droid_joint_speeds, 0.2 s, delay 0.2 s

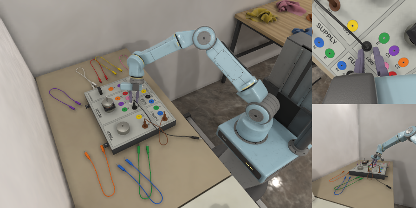R joints 72 52 42 79 -20 71 -122, 514 -378 85, 32 42 -85, 86 -51 7, 20. Torso joints 428. Base. Camera 795 353 918, -32 -59 -74, -87 49 -2

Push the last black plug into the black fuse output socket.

[-0.13, -0.50, -0.24, 0.27, 0.03, -0.19, 0.68, 0.67, -0.001, 0.000, 0.000, 0.00]
